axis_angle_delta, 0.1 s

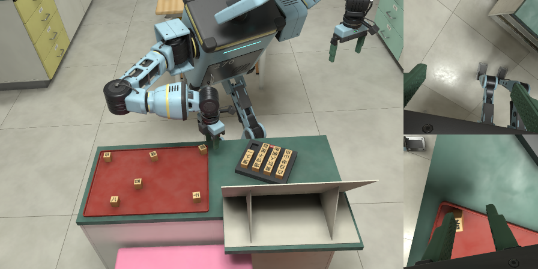R 413 -253 76, -1 0 -100, 99 17 -1, 40. L 413 312 281, 0 0 -100, 0 -100 0, 110. Base. Camera 1286 -592 1056, -67 23 -71, 40 91 -8

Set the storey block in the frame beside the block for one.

right position: -1.9 -2.5 -0.8; rotation: -0.04 0.03 -1.00 6.9
left position: 0.0 0.0 0.0; rotation: 0.99 0.01 0.15 0.1
base: 0.0 0.0 0.0
